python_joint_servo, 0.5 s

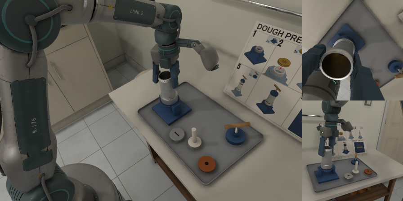R joints -37 20 101 -1 59 166, 443 312 161, 0 -1 -100, 79 -62 1, 60. Torso joints 35. Camera 354 -275 676, -1 72 -70, 97 -16 -18
arm.servo_j([-0.652, 0.348, 1.763, -0.011, 1.036, 2.892])
arm.gripper.move(0.060)
torso.move(0.035)

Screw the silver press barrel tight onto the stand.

arm.servo_j([-0.650, 0.354, 1.755, -0.009, 1.048, 2.882])
arm.gripper.move(0.075)
